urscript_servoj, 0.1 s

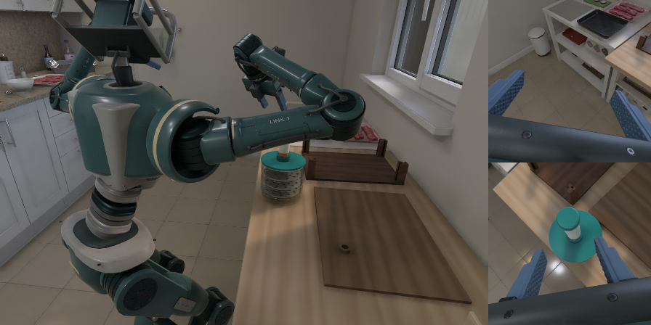R joints 106 50 -67 130 -95 103 76, 403 -169 351, 59 2 -80, 3 -100 0, 62. L joints -8 79 72 135 -92 94 13, 338 386 443, 88 2 -47, -16 -93 -33, 110. Torso joints 330. Base. Camera -329 -717 590, 67 61 -43, 68 -74 1
servoj([1.8474, 0.8643, -1.1641, 2.2713, -1.6621, 1.7964, 1.3274]) # right
rq_move(112) # right
servoj([-0.1375, 1.3862, 1.2509, 2.3551, -1.6073, 1.6470, 0.2325]) # left
rq_move(0) # left
set_torso([0.330])
set_base([0.000, 0.000, 0.0000])

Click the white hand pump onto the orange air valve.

servoj([1.8839, 0.8688, -1.1810, 2.2656, -1.6335, 1.7901, 1.3275]) # right
servoj([-0.1378, 1.3843, 1.2506, 2.3567, -1.6081, 1.6468, 0.2323]) # left
